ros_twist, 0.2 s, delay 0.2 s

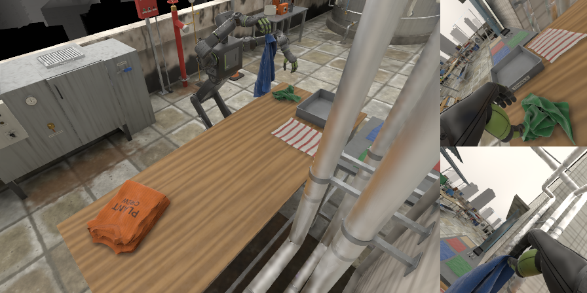R 481 -89 608, 78 -1 -63, 62 19 76, 0, tips 15 42 123, 16 58 126, 4 56 125, -13 50 122, -28 52 109. L 453 277 226, 0 0 -100, -100 5 0, 50, tips 15 -14 124, 21 -79 125, 4 -79 125, -12 -79 122, -27 -81 110. Base. Camera 1361 -1354 1113, -53 50 -68, 71 70 -4

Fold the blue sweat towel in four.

right_twist: {linear: {x: 0.003, y: 0.000, z: 0.105}, angular: {x: 0.00, y: 0.00, z: 0.00}}
right_gripper: {position: 0.000}
right_thumb: {thumb_x: 0.000, thumb_y: 0.000, thumb_z: 0.000}
right_index: {index_x: 0.000, index_y: 0.000, index_z: 0.000}
right_middle: {middle_x: 0.000, middle_y: 0.000, middle_z: 0.000}
right_ring: {ring_x: 0.000, ring_y: 0.000, ring_z: 0.000}
right_little: {little_x: 0.000, little_y: 0.000, little_z: 0.000}
left_twist: {linear: {x: 0.001, y: 0.001, z: 0.105}, angular: {x: 0.00, y: 0.00, z: 0.00}}
left_gripper: {position: 0.050}
left_thumb: {thumb_x: 0.000, thumb_y: 0.000, thumb_z: 0.000}
left_index: {index_x: 0.000, index_y: 0.000, index_z: 0.000}
left_middle: {middle_x: 0.000, middle_y: 0.000, middle_z: 0.000}
left_ring: {ring_x: 0.000, ring_y: 0.000, ring_z: 0.000}
left_little: {little_x: 0.000, little_y: 0.000, little_z: 0.000}
cmd_vel: {linear: {x: 0.000, y: 0.000}, angular: {z: 0.00}}
